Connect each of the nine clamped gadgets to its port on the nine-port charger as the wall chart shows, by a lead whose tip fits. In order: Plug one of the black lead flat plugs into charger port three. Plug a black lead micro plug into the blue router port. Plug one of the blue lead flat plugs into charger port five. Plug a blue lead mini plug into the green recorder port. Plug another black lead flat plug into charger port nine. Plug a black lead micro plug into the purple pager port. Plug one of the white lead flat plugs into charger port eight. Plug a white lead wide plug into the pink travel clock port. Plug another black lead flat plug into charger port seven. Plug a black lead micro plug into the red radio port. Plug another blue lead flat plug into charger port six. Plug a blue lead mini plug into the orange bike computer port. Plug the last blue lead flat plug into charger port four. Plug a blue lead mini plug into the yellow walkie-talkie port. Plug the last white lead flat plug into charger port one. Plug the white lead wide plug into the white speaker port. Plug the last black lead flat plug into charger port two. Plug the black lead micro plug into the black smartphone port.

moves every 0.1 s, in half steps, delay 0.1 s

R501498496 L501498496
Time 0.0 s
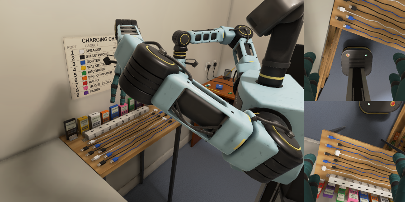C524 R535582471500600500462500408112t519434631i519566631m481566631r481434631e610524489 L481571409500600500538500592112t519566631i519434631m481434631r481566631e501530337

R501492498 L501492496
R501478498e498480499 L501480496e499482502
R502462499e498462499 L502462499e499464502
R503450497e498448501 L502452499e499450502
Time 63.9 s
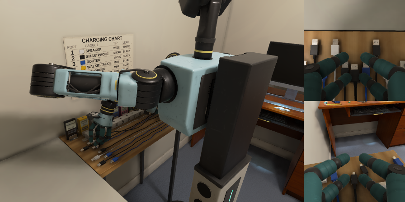C524 R522636509573541554559500420013t519486631i519514631m481514631r481485631e535562496 L445635421472591468425500566016t519517631i519484631m481488630r481515631e430551378

R502526499500488500500
R502534499500488500500
R502530499
R502520499
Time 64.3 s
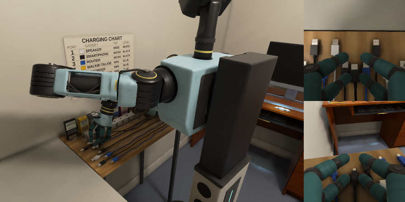C524 R522640509570540558564500423013t519486631i519514631m481514631r481485631e535564495 L445635421472591468425500566016t519517631i519484631m481488630r481515631e430551378

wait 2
Rm500501500r500501500
hold
Rm500491498r500507500
Rm500484493r500516493
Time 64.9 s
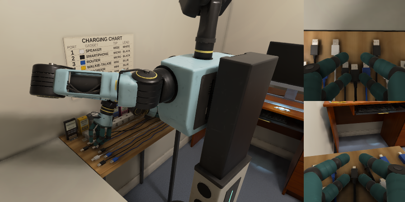C524 R522642509570540559564500423013t519486631i519514631m481514631r481485631e535566494 L445635421472591468425500566016t519517631i519484631m481488630r481515631e430551378

hold
Rm500490495r500514493
Rm500498499r499508496
Rm500498499r499505498
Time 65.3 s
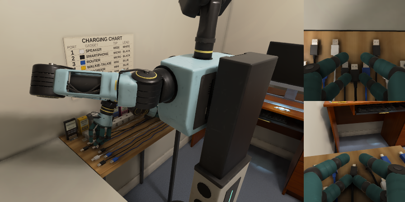C524 R522642509570540559564501423013t519486631i519514631m481505627r481489629e535566494 L445635421472591468425500566016t519517631i519484631m481488630r481515631e430551378

Rm499497499r499504499
Rm499497499r498503499
Rm499498500r498501500
Rm499499500r498500500
Rm499499500r498499501
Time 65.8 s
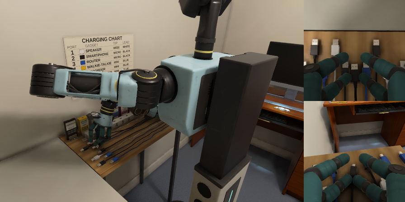C524 R522642509570540559564501423013t519486631i519514631m481505627r481488630e535566494 L445635421472591468425500566016t519517631i519484631m481488630r481515631e430551378

Rm499500500r498498501
Rm499501501r498497501
Rm499502501r498495501
Rm498502501r498494502
Rm500485491r500513495
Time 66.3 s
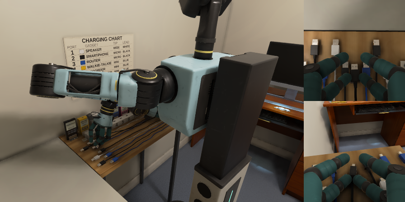C524 R522642509570540559564501423013t519486631i519514631m481505628r481488630e535566494 L445635421472591468425500566016t519517631i519484631m481488630r481515631e430551378

hold
Rm500486492
Rm500489493
Rm500488493r499511495
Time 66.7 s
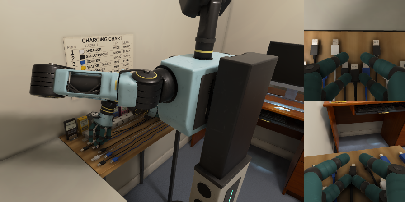C524 R522642509570540559564501423013t519486631i519514631m481503627r481488630e535566494 L445635421472591468425500566016t519517631i519484631m481488630r481515631e430551378

Rr499511495
R504500499r499511496
R504496499r499511496
R502490501r499511496
R502482501r499511496
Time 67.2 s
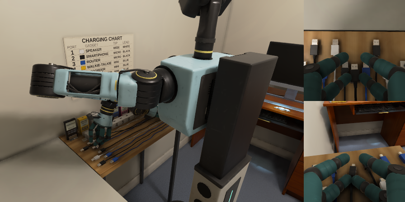C524 R522641509570541559564501423013t519486631i519514631m481502626r481489629e535565495 L445635421472591468425500566016t519517631i519484631m481488630r481515631e430551378

R502482499r498510496
R504488499m500489493r500510495
Rr500511495
hold
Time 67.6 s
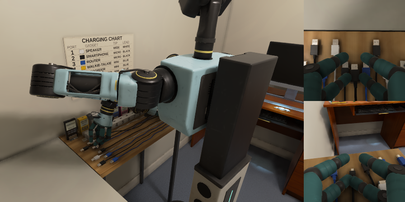C524 R522639509570541559564500423013t519486631i519514631m481498624r481489630e535563496 L445635421472591468425500566016t519517631i519484631m481488630r481515631e430551378

hold
Rm500516507r500496501
hold
Rm500516506
Rm500509503
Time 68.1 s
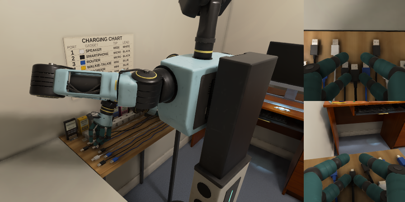C524 R522639509570541559564500423013t519486631i519514631m481509629r481486630e535563496 L445635421472591468425500566016t519517631i519484631m481488630r481515631e430551378

hold
hold
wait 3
R512488503
R521480508e508476515
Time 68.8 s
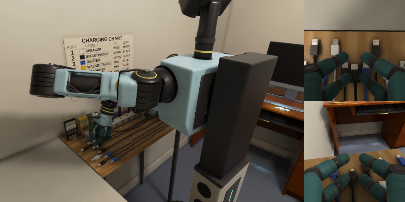C524 R522639509570541559564500423013t519486631i519514631m481515631r481485631e535563496 L445635421472591468425500566016t519517631i519484631m481488630r481515631e430551378

R521480508e505476512
Re503484505
hold
hold
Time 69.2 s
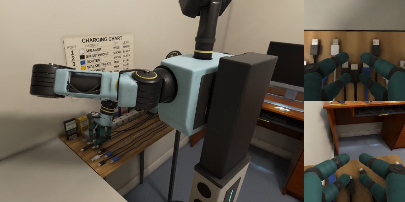C524 R525636510570541559564500423013t519486631i519514631m481515631r481485631e536559498 L445635421472590468425500566016t519517631i519484631m481488630r481515631e430551378

hold
R493504502498496499500
R488508505498492499500
R489516503
R496522501
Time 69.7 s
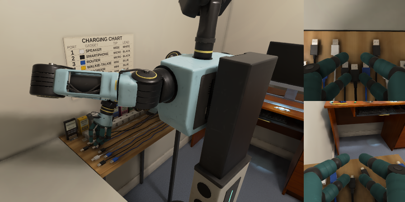C524 R524637511569541560565500424013t519486631i519514631m481515631r481485631e536560497 L445635421472591468425500566016t519517631i519484631m481488630r481515631e430551378

R500528500
R502526501
R502518501
R502508499
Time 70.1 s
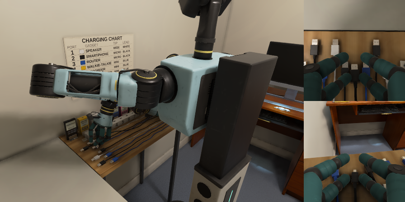C524 R523642511568541561567499425013t519486631i519514631m481515631r481485631e535564495 L445635421472591468425500566016t519517631i519484631m481488630r481515631e430551378

hold
Rr500500501
hold
Rt500505500i500495500m500495500r500504500
Rr500505500
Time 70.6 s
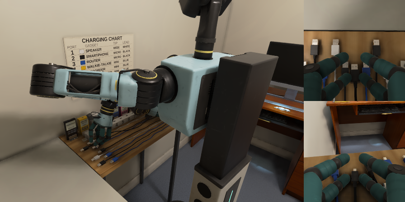C524 R522642511568540561567500426013t519486631i519514631m481515631r481485631e535564495 L445635421472591468425500566016t519517631i519484631m481488630r481515631e430551378

R504506499t500503499i500496499m500495499r500504499
Rt500510495i500485493m500482492r500518492
Rt500516492i500476487m500472486r500528486
Rt500514493i500479488r500526487
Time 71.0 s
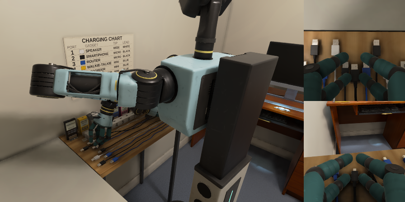C524 R522642511568540561567500426001t519491630i519508630m481513631r481487631e535564495 L445635421472591468425500566016t519517631i519484631m481488630r481515631e430551378

Rt500508496i500486493m500478490r500519491
Rt500501500i500496499m500488496r500510497
Rt500497501i500502501m500494498r500504499
Rt500497501i500502500
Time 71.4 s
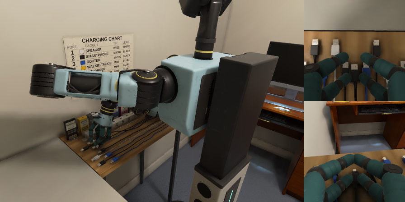C524 R523642511568540561567499426000t519494629i519505629m481512631r481490630e535564495 L445635421472591468425500566016t519517631i519484631m481488630r481515631e430551378

Rt500492502i500509502
Rm500493498
Rt500495501
hold
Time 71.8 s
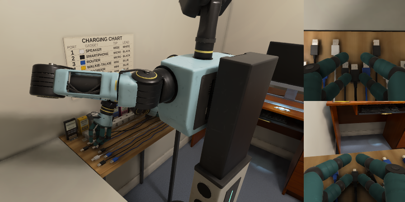C524 R523642511568540561567499426009t519487631i519511630m481513631r481489631e535564495 L445635421472591468425500566016t519517631i519484631m481488630r481515631e430551378

Ri500501500
Rt500501500
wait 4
Rt500502499i500497499m500496499r500502499
Rt500510496i500486494m500485493r500514494
Rt500518491i500474486m500473485r500525486
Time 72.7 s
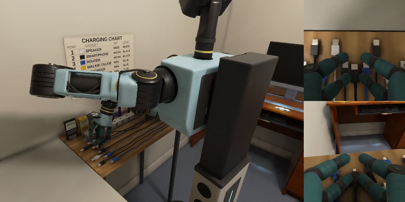C524 R523642511568540561567499426010t519487631i519513631m481513631r481489631e535564495 L445635421472591468425500566016t519517631i519484631m481488630r481515631e430551378

Rt500521488i500468479m500464476r500534477
Rt500514493i500478487m500468481r500531481
Rt500506497i500488494m500476488r500522489
Rt500499500i500498499m500486494r500513495
Rt500494502i500507502m500495498r500503499
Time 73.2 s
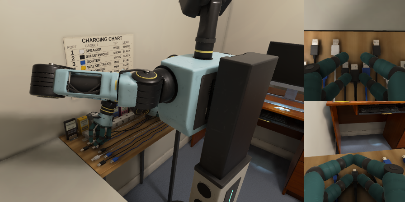C524 R523642511568540561567499426000t519494628i519504627m481512631r481490630e535564495 L445635421472591468425500566016t519517631i519484631m481488630r481515631e430551378

Rt500494502i500508502
R502496499500502506500i500506502r500504499
R502482499499506512500t500508497i500490495m500481492r500518492
R503468497499512518500t500519490i500474484m500467480r500532480
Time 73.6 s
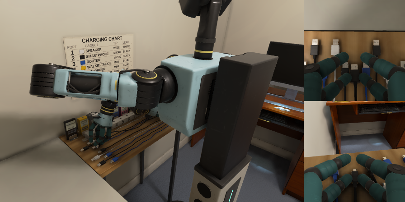C524 R523641511568542561566501425007t519488630i519511629m481513631r481488631e535564495 L445635421472591468425500566016t519517631i519484631m481488630r481515631e430551378

R503460497499518525500t500524485i500466475m500460470r500540470
R506458495500520529500t500516490i500476483m500464475r500536475
R506460495499522531500t500509494i500484490m500471483r500529482
R505468497501518525500t500503498i500493496m500479490r500520489
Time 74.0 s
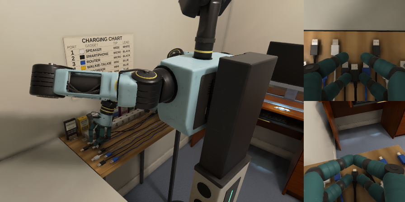C524 R523635510566552554558510419000t519494627i519504626m481511631r481490631e539557501 L445635421472591468425500566016t519517631i519484631m481488630r481515631e430551378

R502482499t500497501i500503501m500489495r500511495
Rt500493503i500510503m500496498r500504498
Rm500495498
Rt500501499i500498499m500486494r500513494
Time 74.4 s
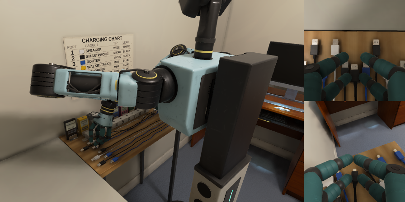C524 R523632510565558550552515416003t519489629i519508627m481513631r481488631e542552504 L445635421472591468425500566016t519517631i519484631m481488630r481515631e430551378

Rt500515492i500479488m500471483r500529483
Rt500525485i500466475m500459470r500540470
Rt500520488i500471479m500460470
Rt500514492i500479486m500465476r500535476
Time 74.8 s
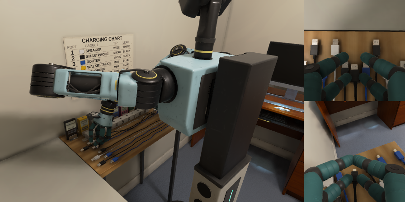C524 R523632510565557550552515416000t519493626i519503625m481511630r481490630e542552504 L445635421472591468425500566016t519517631i519484631m481488630r481515631e430551378

Rt500508496i500487493m500472484r500528484
Rt500502499i500496497m500481490r500520490
Rt500496502i500505502m500490496r500510496
Rt500492503i500511504m500496498r500504498
Rt500493503
Rt500504499i500495498m500483493r500517493
Rt500518491i500476486m500468481r500532481
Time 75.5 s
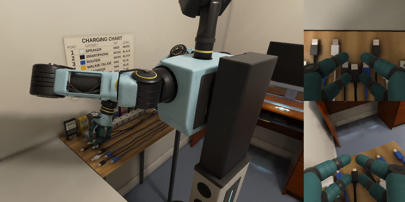C524 R523632510565557550552515416008t519487629i519511628m481512631r481488631e542552504 L445635421472591468425500566016t519517631i519484631m481488630r481515631e430551378

Rt500525485i500465475m500460470r500540470
Rt500518489i500474481m500461472r500538472
Rt500511494i500483489m500468480r500532480
Rt500504498i500492495m500476487r500524487
Rt500498501i500501500m500485493r500515493
Rt500492503i500510504m500495498r500505498
Rt500492503i500511504m500496498r500504498
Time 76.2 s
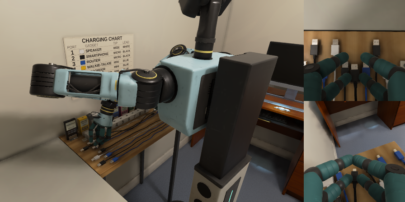C524 R523632510565557550552515416000t519492627i519504625m481511631r481489631e542552504 L445635421472591468425500566016t519517631i519484631m481488630r481515631e430551378

Rt500497502i500505503m500492497r500508497
Rt500512495i500484492m500475487r500525487
Rt500524487i500468479m500462474r500538474
Rt500524485i500468476m500460470r500540469
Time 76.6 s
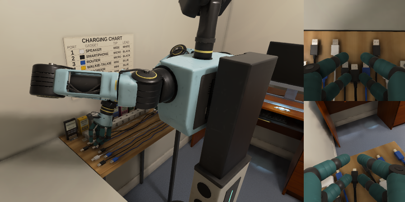C524 R523632510565557550552515416005t519489629i519509628m481512631r481489631e542552504 L445635421472591468425500566016t519517631i519484631m481488630r481515631e430551378

Rt500515492i500479486m500465476r500535476
Rt500508496i500488493m500472484r500528484
Rt500502499i500496498m500480490r500519490
Rt500496502i500505503m500490496r500510496
Rt500492503i500511504m500496498r500504498
hold
Rt500504498i500496497m500483492r500517492
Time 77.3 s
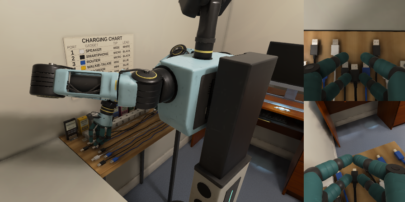C524 R523632510565557550552515416001t519489629i519507627m481512631r481489631e542552504 L445635421472591468425500566016t519517631i519484631m481488630r481515631e430551378

Rt500518491i500476486m500468481r500532481
Rt500525485i500466475m500459470r500540470
Rt500519488i500473480m500460470
Rt500512493i500482488m500467478r500533478
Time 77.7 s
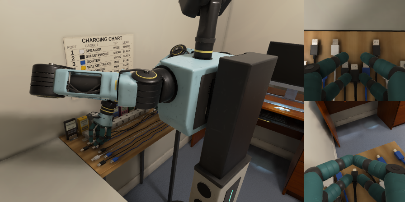C524 R523632510565557550552515416000t519493626i519503624m481511630r481490631e542552504 L445635421472591468425500566016t519517631i519484631m481488630r481515631e430551378

Rt500506497i500491495m500475486r500525486
Rt500499500i500499500m500483492r500517492
Rt500493503i500509504m500493497r500507497
Rt500492504i500512505m500496499r500504499
Ri500510504r500505498
Rt500506497i500492496m500481491r500519491
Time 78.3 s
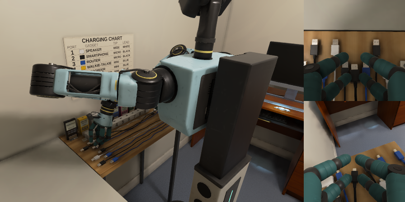C524 R523632510565557550552515416009t519486630i519511628m481512631r481488631e542552504 L445635421472591468425500566016t519517631i519484631m481488630r481515631e430551378

Rt500520489i500473484m500467479r500533479
Rt500526484i500465474m500459469r500540469
Rt500518489i500474481m500460470
Rt500512493i500483488m500467478r500533478
Rt500506498i500491495m500475486r500525486
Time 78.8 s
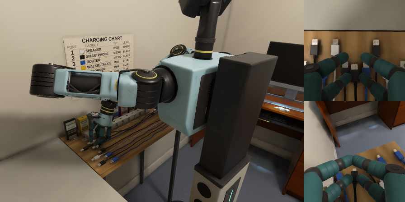C524 R523632510565557550552515416000t519492627i519504625m481511631r481489631e542552504 L445635421472591468425500566016t519517631i519484631m481488630r481515631e430551378

Rt500499501i500500501m500483492r500517492
Rt500493503i500509504m500493497r500507497
Rt500492504i500512505m500496499r500504499
Rt500496502i500507503m500492497r500508497
Rt500511495i500486492m500475487r500525487
Rt500523486i500469478m500462473r500538473
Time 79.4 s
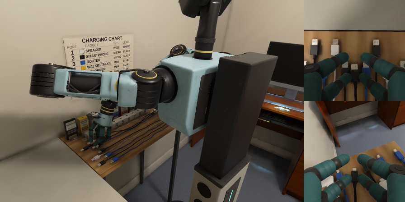C524 R523632510565557550552515416006t519488629i519510628m481512631r481489631e542552504 L445635421472591468425500566016t519517631i519484631m481488630r481515631e430551378

Rt500524485i500467476m500460469r500540469
Rt500515491i500479485m500463474r500536474
Rt500508496i500487492m500471482r500529482
Rt500502499i500495498m500479489r500521489
Rt500496502i500504503m500488495r500512495
Rt500491503i500512505m500496498r500504498
Rt500492503
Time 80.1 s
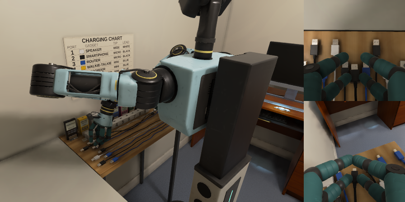C524 R523632510565557550552515416000t519492627i519504625m481512631r481489631e542552504 L445635421472591468425500566016t519517631i519484631m481488630r481515631e430551378

Rt500503499i500497498m500483492r500517492
Rt500518492i500476486m500468481r500532481
Rt500526485i500465475m500460470r500540469
Rt500519489i500474481m500461471r500539471
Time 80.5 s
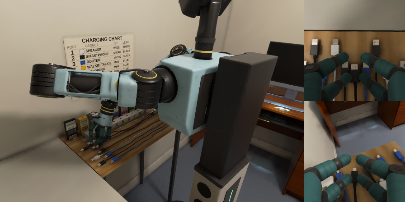C524 R523632510565557550552515416000t519492627i519505625m481512631r481489631e542552504 L445635421472591468425500566016t519517631i519484631m481488630r481515631e430551378

Rt500512493i500484489m500468479r500532479
Rt500505497i500492495m500475486r500524486
Rt500499501i500501501m500484493r500516493
Rt500493504i500510505m500494498r500506498
Rt500492504i500512505m500496499r500504499
Rt500497501i500505502m500490496r500510496
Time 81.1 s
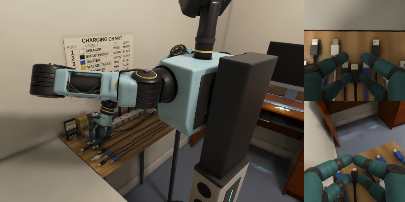C524 R523632510565557550552515416002t519489629i519507626m481512631r481489631e542552504 L445635421472591468425500566016t519517631i519484631m481488630r481515631e430551378

Rt500512493i500484490m500474485r500526485
Rt500524485i500468477m500461472r500539471
Rt500523486i500469477m500460470r500540469
Rt500515492i500479486m500464475r500536474
